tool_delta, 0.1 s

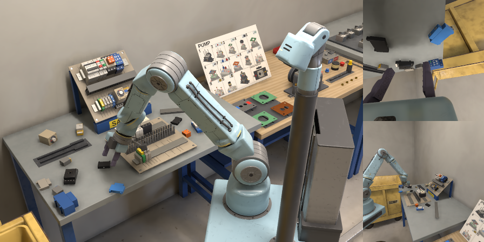R -278 1000 1247, -40 87 -27, 53 -2 -85, 64. Base. Camera 1089, -2 55 83, 100 3 0

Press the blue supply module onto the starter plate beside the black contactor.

R465515527498498496500
